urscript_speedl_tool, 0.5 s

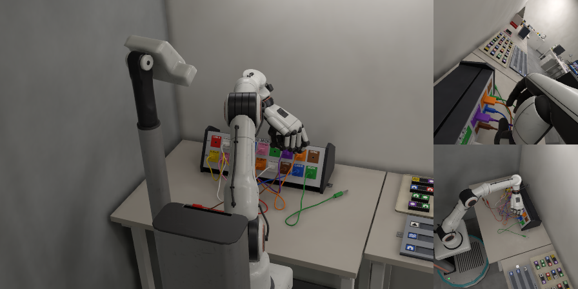R 190 1019 1694, -3 100 -4, 86 1 -52, 17, tips 25 41 155, 24 97 156, 9 62 104, -14 58 92, -31 55 84. Base. Camera 1178, -3 50 87, 100 7 0

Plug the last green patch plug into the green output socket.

speedl(in_tool([-0.008, 0.243, -0.043, 0.04, 0.20, 0.87]), a=5)
rq_move(229)
set_thumb([0.000, 0.000, 0.000])
set_index([0.001, -0.005, 0.000])
set_middle([0.000, 0.000, 0.000])
set_ring([0.000, 0.000, 0.000])
set_little([0.000, 0.000, 0.000])
set_base([-0.001, 0.000, 0.000])
